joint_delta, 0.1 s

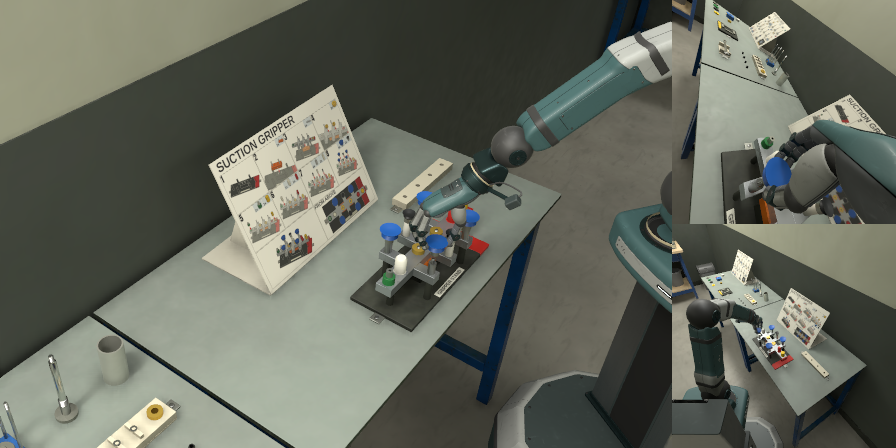R joints 14 11 122 9 1, 552 -108 983, 2 1 -100, 97 -26 2, 33, tips 15 21 124, 24 69 125, 6 69 125. Torso joints 593. Base. Camera 1161 869 1906, -29 -73 -62, -94 34 5

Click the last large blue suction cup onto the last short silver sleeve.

R500503500497500485t502520495i499489497m499489496 B500500500
